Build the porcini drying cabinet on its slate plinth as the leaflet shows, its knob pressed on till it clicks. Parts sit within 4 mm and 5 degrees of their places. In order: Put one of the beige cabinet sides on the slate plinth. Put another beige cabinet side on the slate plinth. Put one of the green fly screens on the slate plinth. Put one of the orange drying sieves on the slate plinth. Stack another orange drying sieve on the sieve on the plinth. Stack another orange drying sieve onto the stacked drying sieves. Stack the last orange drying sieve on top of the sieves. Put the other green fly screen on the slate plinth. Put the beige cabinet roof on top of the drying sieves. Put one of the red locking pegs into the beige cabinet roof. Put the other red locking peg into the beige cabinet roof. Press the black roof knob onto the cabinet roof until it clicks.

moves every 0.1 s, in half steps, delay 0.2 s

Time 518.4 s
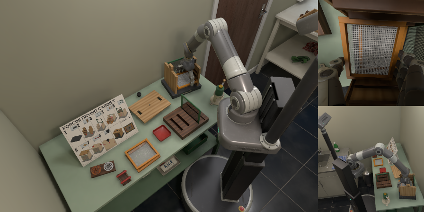C551 R550817579499600500456499590145t500414676i530582679m500582679r470582679e572674516

Rt500498500i500503500m500503500r500503500
Rt500496500i500503500m500503500r500503500
Rt500496500i500505500m500505500r500505500
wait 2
R501498498504500502500m500501500r500501500
R502492496512500504500
R504482493519500508500
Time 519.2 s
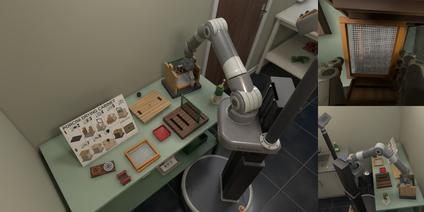C551 R550817579499600500456499590152t500409676i530588679m500588679r470588679e572674516

R504476488524500511500
R507474488527500512500
R507474488531500514500
R507476488530500516500
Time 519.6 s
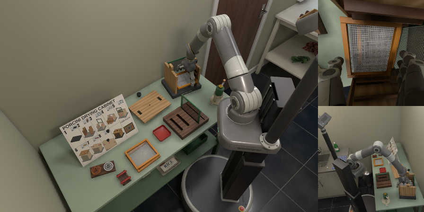C551 R550813578492598516457482588152t500409676i530588679m500589679r470589678e576664511

R507478488530500516500i500500499
R507478488529500513500
R504480488526500511500
R498486499519500510500i500501500
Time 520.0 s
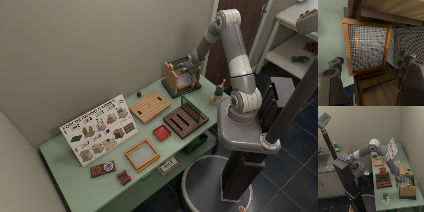C551 R552808576482592536460460583152t500409676i530588679m500589679r470589678e584658508

R491494516511498506500
R489500526
R487500529
R487498525t500501500
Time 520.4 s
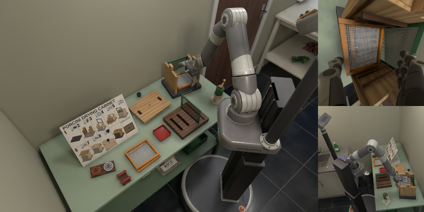C551 R551804576476584549463446575152t500409676i530589678m500589679r470589678e589656508

R489498524
R493500517
R495500509
Rm500500499r500500499
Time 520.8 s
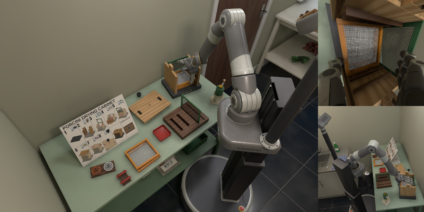C551 R549804582476584549463446575152t500409676i530589678m500589679r470589678e588658510

hold
hold
hold
R505484491
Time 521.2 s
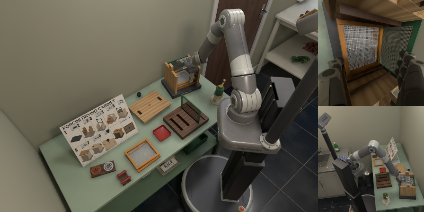C551 R548804583476584549463446575152t500409676i530588678m500588678r470588678e587659510

R509464480
R506442463497500496500
R500428450492500494500t500498500i500502500m500502500r500502500
R490426438487498491500
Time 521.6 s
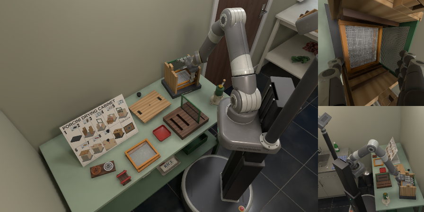C551 R549801581476584549463446575152t500410676i530588678m500588678r470588678e588655507

R482434427482498488500
R477450417481498490500
R467466410481496492500
R463484408483496493500
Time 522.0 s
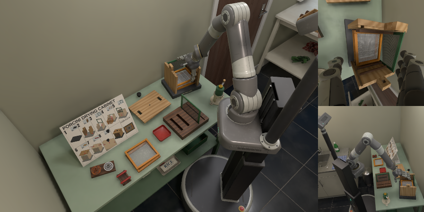C551 R547784565481590540458456580152t500407676i530590678m500590678r470590678e581638486

R459496408484496496500
R455500406486496497500
R454500407486496497500
R453500409488494498500
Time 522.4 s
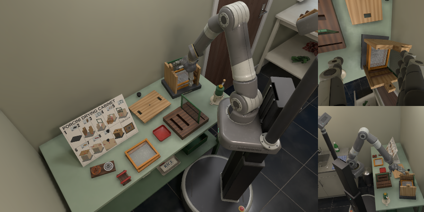C551 R540781547484594529455466583152t500407676i530590678m500590678r470590678e577635477

R452500408489494499500
R451500410489496499500
R450500412489496499500
R449500409491496500500
